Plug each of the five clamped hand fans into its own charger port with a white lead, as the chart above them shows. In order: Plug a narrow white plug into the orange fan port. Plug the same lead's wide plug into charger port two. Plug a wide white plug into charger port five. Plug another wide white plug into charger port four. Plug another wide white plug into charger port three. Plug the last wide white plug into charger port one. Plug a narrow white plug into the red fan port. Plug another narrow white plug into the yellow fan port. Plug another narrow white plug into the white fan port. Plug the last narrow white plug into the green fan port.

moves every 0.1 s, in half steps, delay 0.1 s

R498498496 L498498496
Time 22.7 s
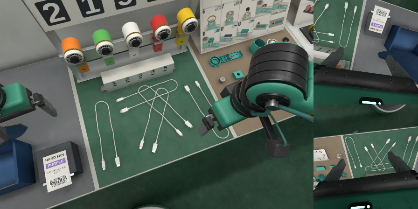C568 R545608282500600501409500459110e630567246 L428612281500600500409500459110e372568206

B502497499
B506489498
B512478496
B518467494
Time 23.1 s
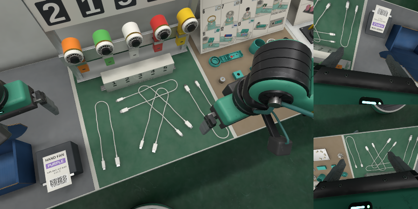C568 R546607284500600501409500459110e632567248 L429612284500600501409501459110e374568209

B523459493
B527452492
B529447491
B530446490
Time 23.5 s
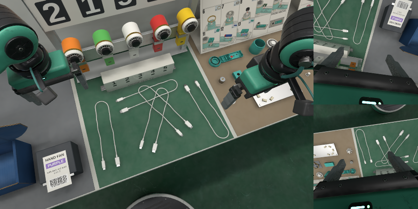C568 R566608304500600500408500462110e651567265 L449612307500600500408500461110e392568234

B530446490
B529448491
B526453492
B521461492
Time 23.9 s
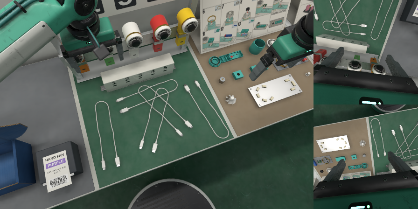C568 R587608323499600500407500464110e670567282 L470612329500600500407500464110e410568257

B517470494
B512480496
B505490498
hold
